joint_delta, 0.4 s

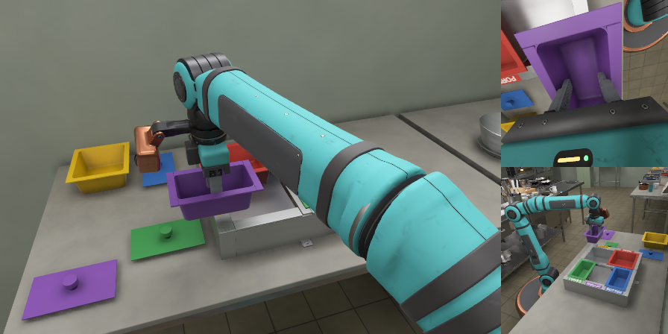R joints -14 -18 107 1 91 -74, 454 104 174, 0 1 -100, -100 3 0, 49. Camera -59 189 585, 79 -25 -57, -31 -95 -1

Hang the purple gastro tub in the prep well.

R666541469493490334511
